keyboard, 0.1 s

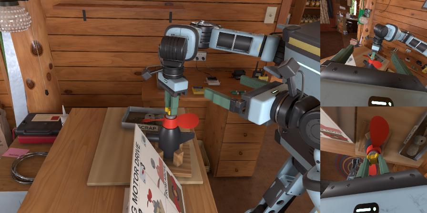R 48 417 719, 1 100 0, -46 0 89, 27. L 160 230 500, -59 7 81, 81 -2 59, 110. Camera 658, 1 49 87, 100 -3 0

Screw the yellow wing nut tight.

R> e9 x27
